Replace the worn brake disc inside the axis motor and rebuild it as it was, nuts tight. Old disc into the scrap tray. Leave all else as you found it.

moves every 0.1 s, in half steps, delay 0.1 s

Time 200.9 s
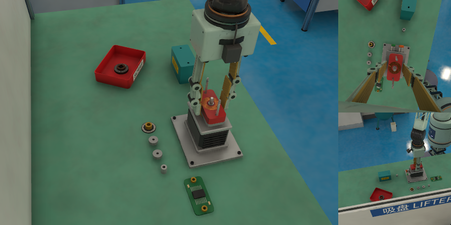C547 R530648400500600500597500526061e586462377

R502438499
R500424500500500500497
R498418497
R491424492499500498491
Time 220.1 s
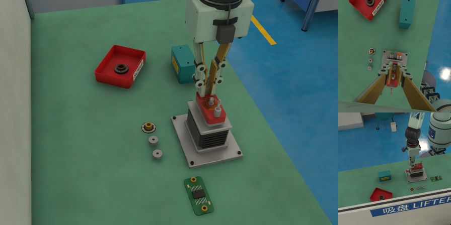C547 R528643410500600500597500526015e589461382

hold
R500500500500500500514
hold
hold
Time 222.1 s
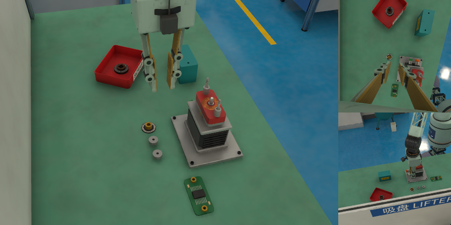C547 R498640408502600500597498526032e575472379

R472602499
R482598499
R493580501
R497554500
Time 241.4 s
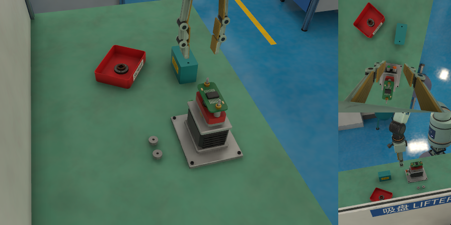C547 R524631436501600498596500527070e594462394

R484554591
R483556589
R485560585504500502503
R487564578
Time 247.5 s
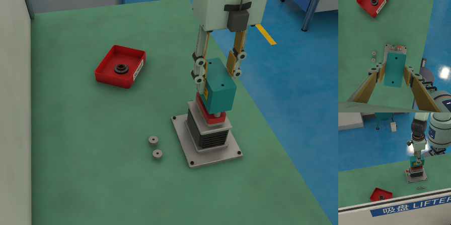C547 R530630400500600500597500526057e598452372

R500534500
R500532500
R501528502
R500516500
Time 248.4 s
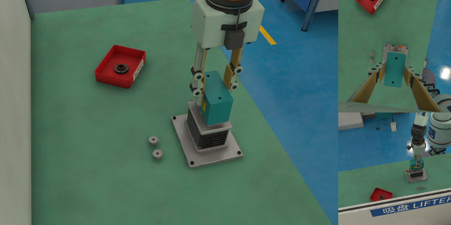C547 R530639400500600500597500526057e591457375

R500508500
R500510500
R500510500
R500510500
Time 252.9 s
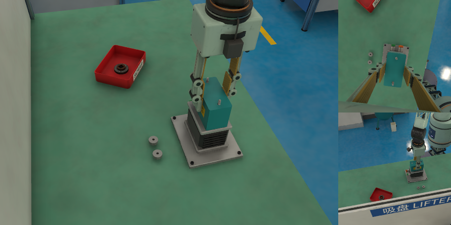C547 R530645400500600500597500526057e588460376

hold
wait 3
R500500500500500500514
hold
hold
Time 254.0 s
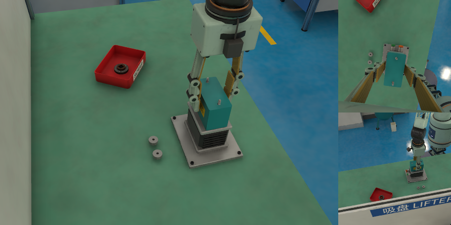C547 R530644400500600500597500526071e588460376

R502434499
R498422497499500498494
R488422491499506498500
R468438484500510500487
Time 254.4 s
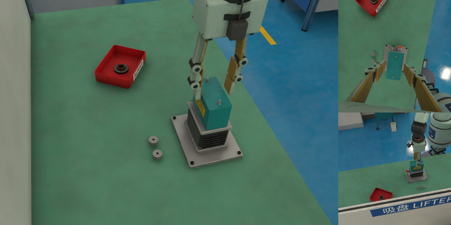C547 R530632400499600500597500526071e597453373

R442470471499512498500
R423502459499514498490
R415538455499514498500
R420560456500514500494
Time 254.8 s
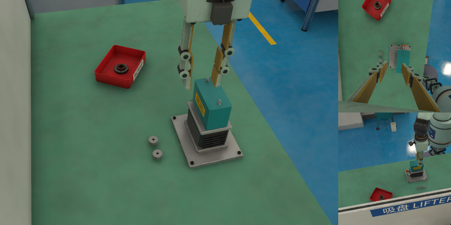C547 R519624394500600500599500517051e595452368

R429578464500514503500
R440590468500514503496
R453598475500514503500
R461604479499514506500
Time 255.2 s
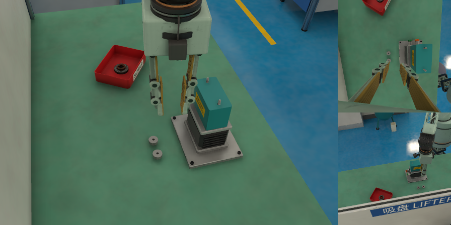C547 R504639386502600500600498506040e578465366

R475606487499514506500
R484602492499514506500
R491582495501510504500
R498556497500508503500
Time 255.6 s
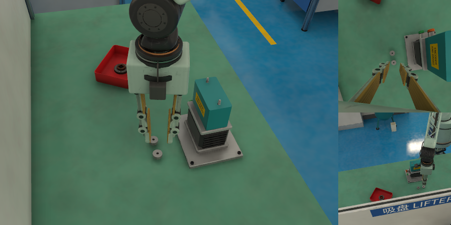C547 R498661383501600500600499496040e564480367

R499526498
R500510500
hold
hold
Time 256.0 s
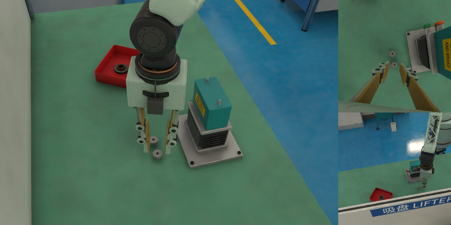C547 R498668383501600500600499492040e560485368

R500512500
R499524498
R499534498
R502534499
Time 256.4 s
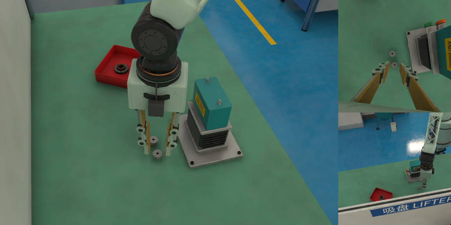C547 R497671383500600500600500492040e559486368

R502528499
R500518500501500502500
R500506500
R500502500
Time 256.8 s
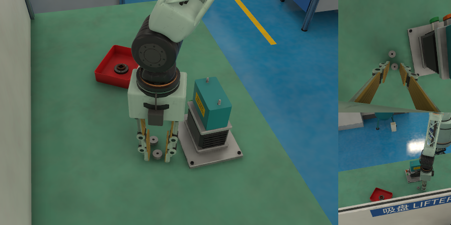C547 R498677382500600500600500492040e556490368

hold
hold
R500500500500500500479
hold
hold
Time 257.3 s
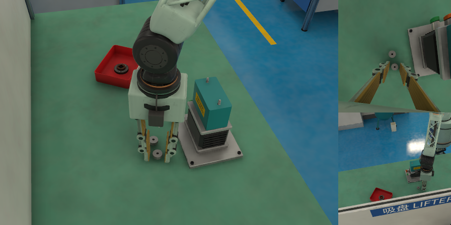C547 R498677382500600500600500492040e556490368

hold
hold
hold
R500496500500500500493
R500482500500498500504
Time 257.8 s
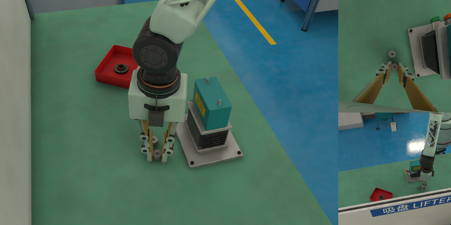C547 R498677382500600500600500492024e556491368

R501462502500494500500
R503436500500484500500
R506420501499472498500
R512410503499466498500
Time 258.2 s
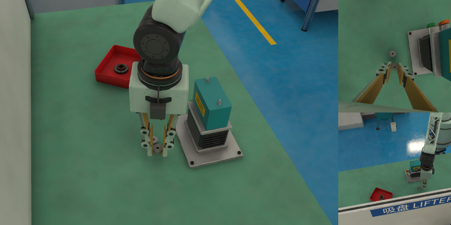C547 R498669383499600500600501498024e560485367

R518410504500464497500
R526410505500464497500
R530412507500464497500
R539418508499464498500
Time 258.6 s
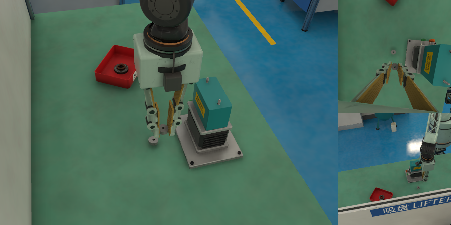C547 R502649383499600501597501525024e572471365

R545420509499464498500
R553424512499464496500
R559430515499464496500
R568442516499464496500
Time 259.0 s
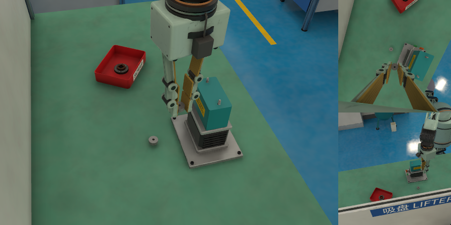C547 R511632385498600500586502550024e587458364

R572452515500464497500
R569470515500468497500
R561490514502470496500
R544510511501474494500
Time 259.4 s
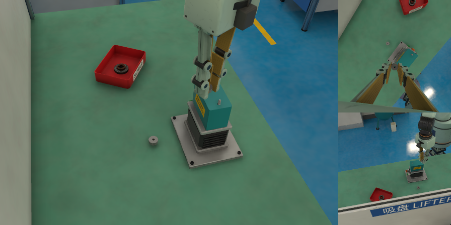C547 R526621388498600500570502571024e601448364

R529522508499476496500
R514532505500482497500
R506530501502488499500
R502518499
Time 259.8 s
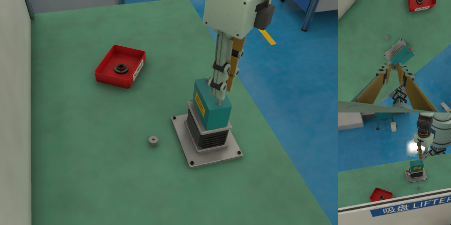C547 R533625390500600500556501583024e602448366

hold
R500500500
hold
R500502500
R500504500
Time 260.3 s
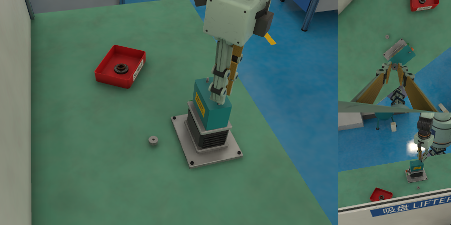C547 R533628390500600500554500584024e600449366

R500508500
R500510500
R500510500
R500510500
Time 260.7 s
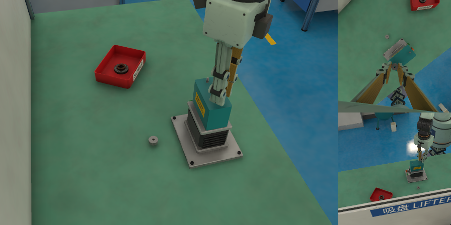C547 R533629390500600500554500584024e599449367

R500510500
R500510500
R500510500
R500510500
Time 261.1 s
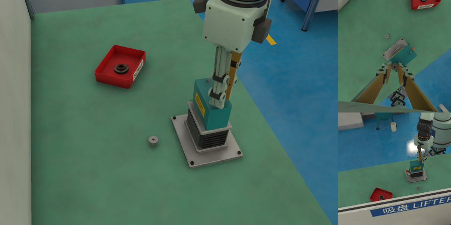C547 R533631390500600500554500584024e598450367

R500510500
R500500500
hold
hold
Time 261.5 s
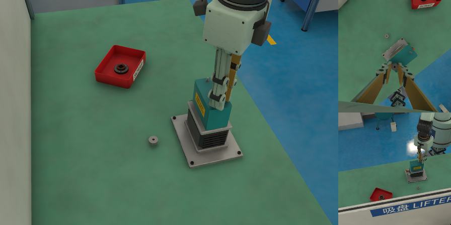C547 R533633390500600500554500584024e597451368

hold
hold
hold
R498500501500534500500
R498500501500568500500
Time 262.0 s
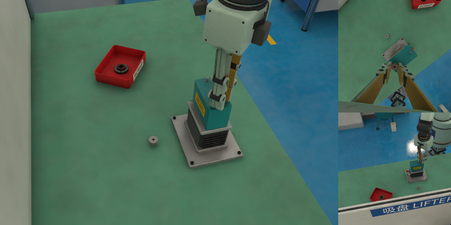C547 R533633390500600500554500584024e597451368

R498502501500580500500
R498502501500580500500
R498502501500580500500
R498502501500582500500
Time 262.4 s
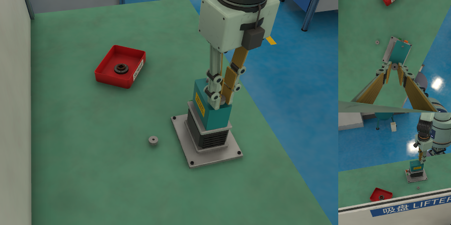C547 R533633390500600500590500543024e597451368

R498502501500582500500
R498502501500582500500
R498502501501582502500
R498502501501582502500
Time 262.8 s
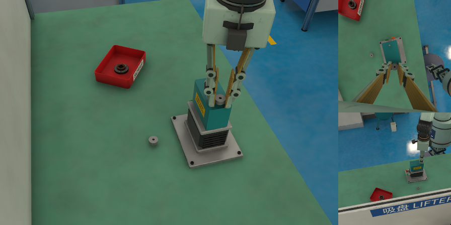C547 R533633390500600500598500482024e597451368

R500502503500580500500
R500502503500580500500
R501502502500580500500
R500502500500582500500
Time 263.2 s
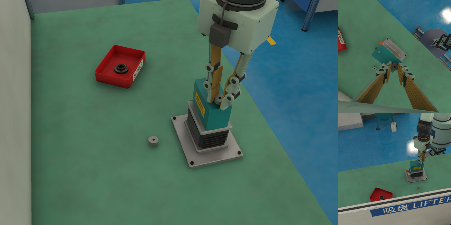C547 R533633390500600500570500429024e597451368

R501502502500582500500
R500502500500580500500
R500502500500580500500
R500502500500582500500
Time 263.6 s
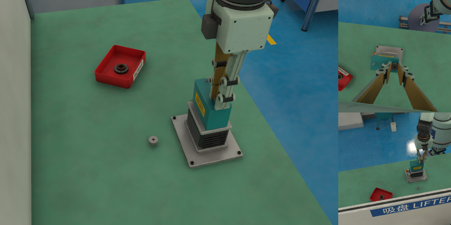C547 R533633390500600500516500401024e597451368

R500502500500582500500
R500502500500580500500
R500502500500580500500
R500502500500582500500
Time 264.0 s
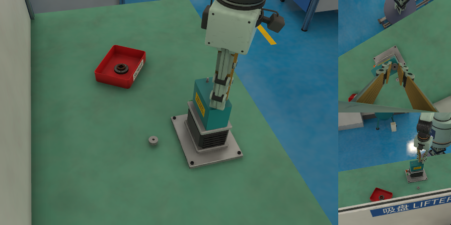C547 R533633390500600500456500410024e597451368

R502502499500582500500
R502502499500580500500
R499502498500580500500
R499502498500582500500
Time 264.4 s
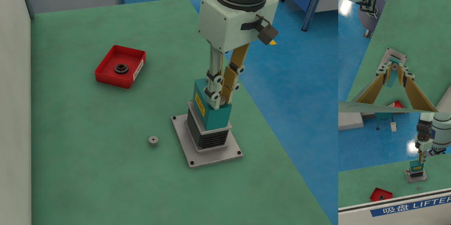C547 R533633390500600500412500452024e597451368

R499502498500582500500
R499502498500582500500
R499502498500580500500
R499502498501580502500
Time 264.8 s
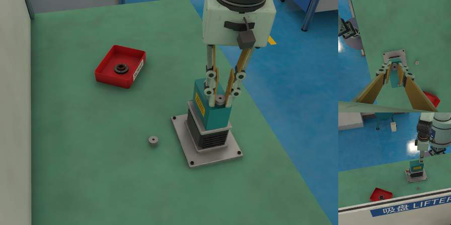C547 R533633390500600500401500513024e597451368

R499502498501582502500
R499502498498582501500
R499502498498580501500
R497502500498580501500
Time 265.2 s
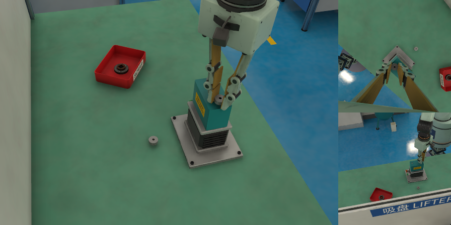C547 R533633390500600501426500567024e597451368

R497502500500580500500
R497502500500582500500
R497502500501582502500
R497502500500570503510
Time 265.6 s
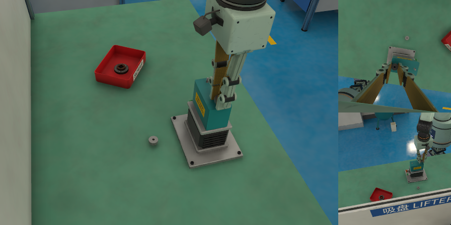C547 R533633390500600500479500598024e597451368

R497502500500540503508
R497502500500512500500
hold
R500498500500488500500
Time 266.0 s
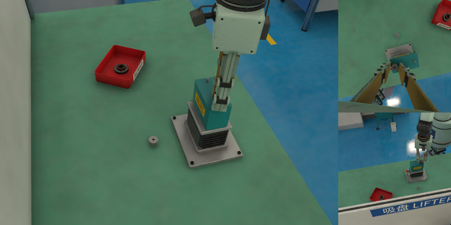C547 R533633390500600500512500599032e597451368

R500498500500458500500
R500498500500432500500
R500498500500420500500
R500498500500418500500
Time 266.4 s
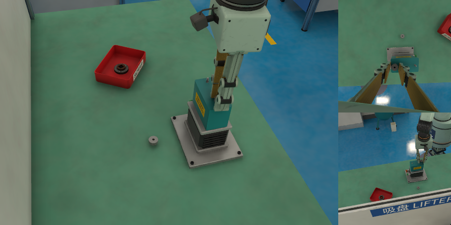C547 R533633390500600500484500599032e597451368

R500500500500420500500
R500500500500420500500
R500500500500420500500
R500500500500420500500
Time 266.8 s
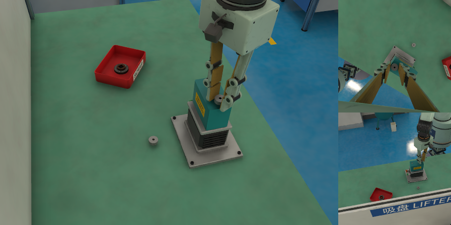C547 R533633390500600500430500571032e597451368

R500500500500420500500
R500500500500420500500
R500500500500420500500
R500500500500420500500
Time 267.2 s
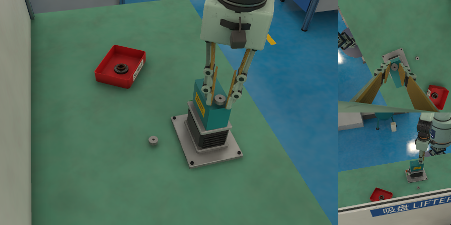C547 R533633390500600500402500518032e597451368

R500500500500418500500
R500500500500420500500
R498500501500420500500
R500500500500420500500
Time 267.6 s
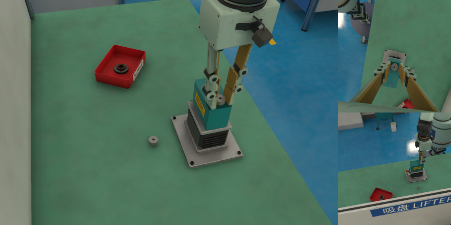C547 R533633390500600500409500458032e597451368

R500500500502420499500
R500500500502420499500
R500500500500420500500
R500500500500420500500
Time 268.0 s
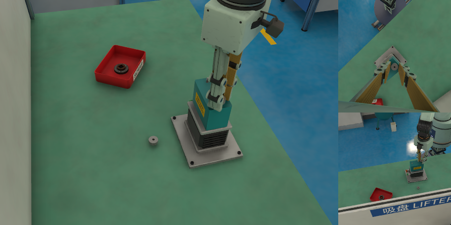C547 R533633390500600500450500414032e597451368

R500500500500420500500
R500500500500420500500
R500500500500418500500
R500500500500420500500
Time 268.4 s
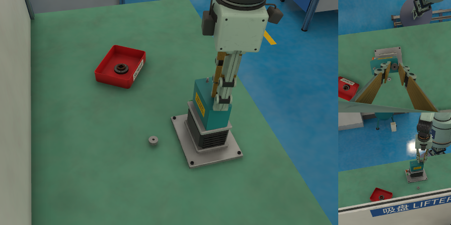C547 R533633390500600500508500400032e597451368

R500500500500420500500
R500500500500420500500
R500500500500420500500
R500500500500420500500
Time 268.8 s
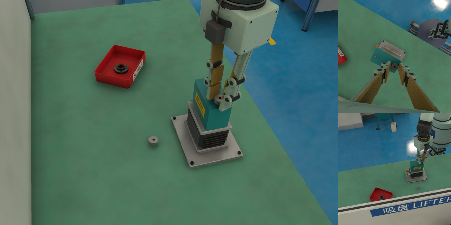C547 R533633390500600500564500423032e597451368

R500500500500420500500
R500500500500420500500
R500500500500418500500
R500500500500420500500
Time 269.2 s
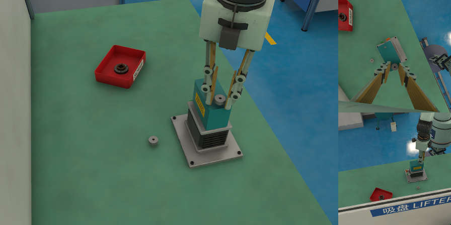C547 R533633390500600500597500474032e597451368

R500500500500420500500
R500500500500420500500
R500500500500428500500
R500500500500456500500
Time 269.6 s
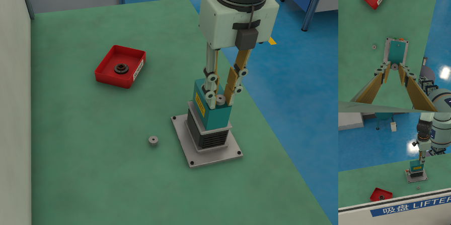C547 R533633390500600500594500534032e597451368

hold
hold
R500500500500502500487
hold
